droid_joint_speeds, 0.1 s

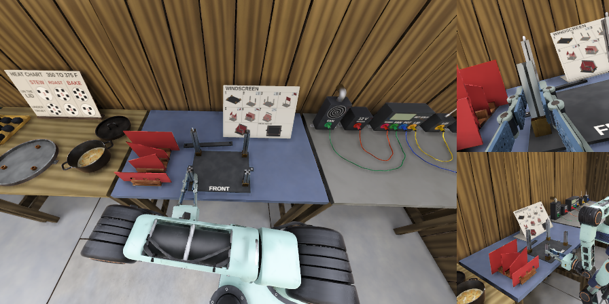R joints -93 83 0 107 -94 100 11, 282 373 73, 98 16 15, 16 -99 0, 23. Torso joints 400. Head 11 54. Camera -8 149 727, 58 11 -81, 19 -98 0

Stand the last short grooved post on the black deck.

[-0.10, 0.04, -0.09, -0.05, 0.08, -0.11, -0.01, 1.00, -0.003, 0.00, 0.00]
